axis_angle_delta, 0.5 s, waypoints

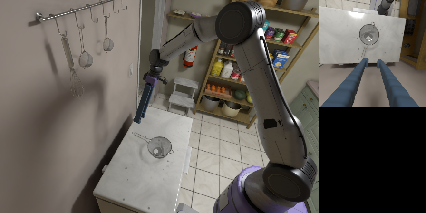R 773 -159 321, 12 21 -97, -13 97 19, 48. Camera 377 520 1112, 28 -70 -66, -88 -46 12

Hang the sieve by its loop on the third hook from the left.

position: -2.8 -3.8 -18.0; rotation: -0.56 0.70 -0.45 20.5
